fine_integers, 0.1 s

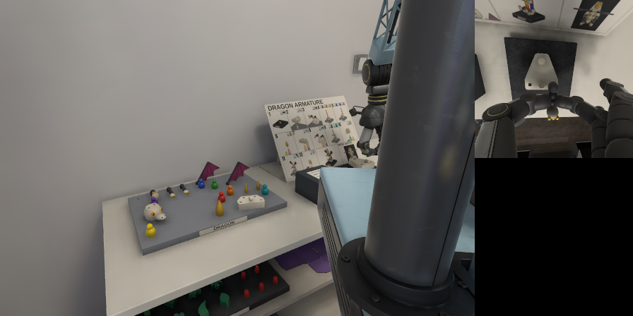R 703 -26 100, 6 -9 -99, 62 -78 11, 6, tips 0 -17 158, 30 94 177, 0 12 160, -30 94 176. Camera -233 291 409, 93 17 -34, 17 -98 -4
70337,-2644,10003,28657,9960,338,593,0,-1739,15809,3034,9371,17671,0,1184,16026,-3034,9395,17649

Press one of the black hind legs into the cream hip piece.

70624,-2953,9348,28601,9932,415,0,0,-1039,15459,3034,9455,17667,0,34,15326,-3034,9489,17649
